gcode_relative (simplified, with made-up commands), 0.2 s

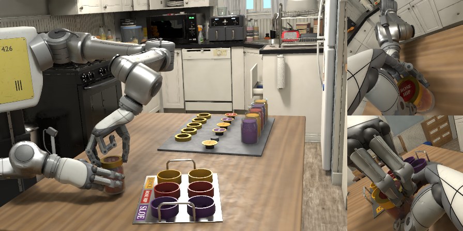R 616 168 43, -12 88 -47, 99 13 0, 52, tips 13 16 134, 26 84 135, 7 85 135, -11 46 60. L 614 172 93, 1 0 -100, 31 95 0, 52, tips 13 -16 134, 26 -84 135, 6 -85 135, -11 -46 60. Base. Camera 1614 -246 484, -82 51 -25, 54 84 -6

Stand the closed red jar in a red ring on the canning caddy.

T1 G91 G1 X0.0 Y0.0 Z0.0 A0.0 B0.0 C0.0 S37.9
T2 G91 G1 X0.1 Y-0.1 Z1.0 A0.3 B0.1 C-16.5 S37.0
